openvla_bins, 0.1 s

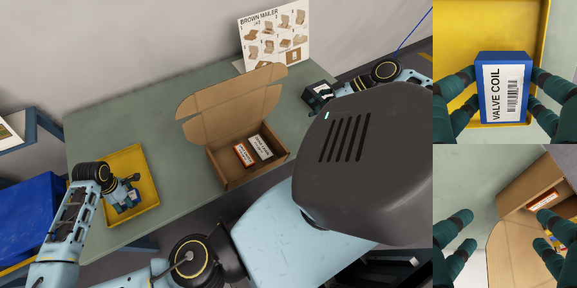R 368 -126 720, -59 39 71, -30 70 -64, 64, tips 19 -40 131, 19 40 131, -19 40 131, -19 -41 131. L -321 200 703, 6 55 84, 44 74 -51, 44, tips 18 28 130, 19 -32 131, -19 -32 131, -19 28 131. Base. Camera 1561, -3 -50 -87

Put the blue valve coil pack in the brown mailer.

128 128 128 128 128 128 147 128 128 128 128 128 128 128 128 128 128 128 128 144 119 124 128 138 145 66 128 128 128 128 128 128 128 128 128 128 128 128 128 128 128
